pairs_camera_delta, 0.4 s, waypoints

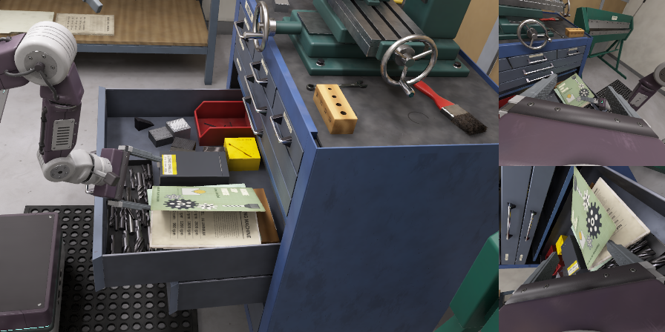R -241 42 1277, 62 20 76, -15 98 -13, 110. L -303 -382 1180, 67 74 -4, -55 46 -69, 110. Camera 1078, 13 -75 -64

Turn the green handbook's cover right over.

R: position x=+8 y=-26 z=+0 rotation rx=-6.0 ry=-5.6 rz=-8.0 | L: position x=+0 y=+0 z=+0 rotation rx=+0.0 ry=+0.0 rz=+0.0
